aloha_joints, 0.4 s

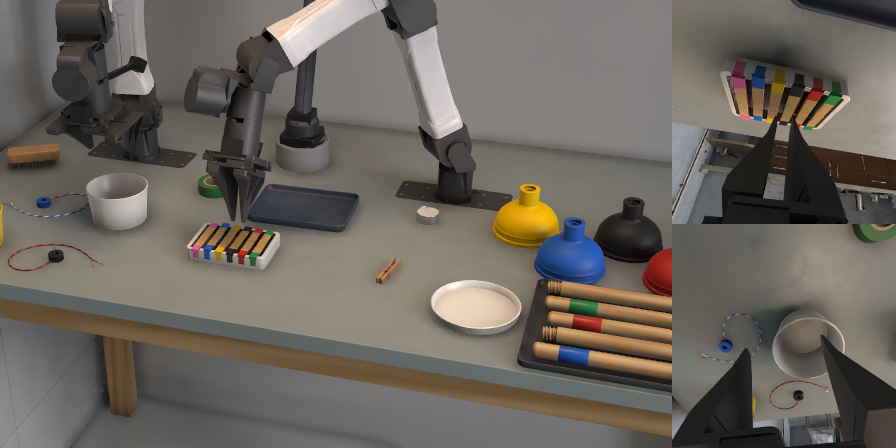R joints 11 -1 108 76 90 12, 267 -250 115, -5 -1 -100, 1 100 -1, 75. L joints 52 19 99 43 114 49, 338 4 57, 51 0 -86, -2 100 0, 15. Camera 1811 597 890, -85 -25 -47, -28 96 0
[0.912, 0.325, 1.723, 0.750, 1.988, 0.857, 0.20, 0.198, -0.018, 1.877, 1.331, 1.572, 0.207, 1.00]

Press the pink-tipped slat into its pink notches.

[0.982, 0.485, 1.510, 0.835, 2.000, 0.923, 0.19, 0.198, -0.018, 1.877, 1.331, 1.572, 0.207, 1.00]
